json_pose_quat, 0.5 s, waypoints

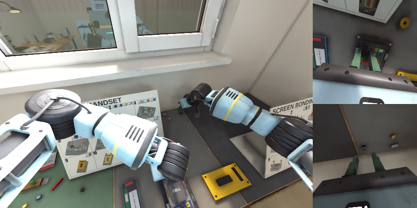R 689 -195 57, 45 16 -88, -32 95 0, 39. L 345 -47 37, 19 4 -98, 24 -97 1, 21. Base. Head -3 41. Camera 191 -4 537, 75 -4 -66, -5 -100 0
{"right": {"position": [0.689, -0.195, 0.057], "rotation": [0.241, -0.158, 0.957, 0.041], "gripper": 0.039}, "left": {"position": [0.345, -0.047, 0.037], "rotation": [0.007, -0.988, -0.120, -0.097], "gripper": 0.021}, "base": [0.000, 0.000, 0.000], "head": [-0.050, 0.720]}

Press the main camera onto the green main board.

{"right": {"position": [0.693, -0.194, 0.052], "rotation": [0.242, -0.158, 0.957, 0.041]}, "left": {"position": [0.345, -0.047, 0.072], "rotation": [0.007, -0.988, -0.120, -0.095]}}
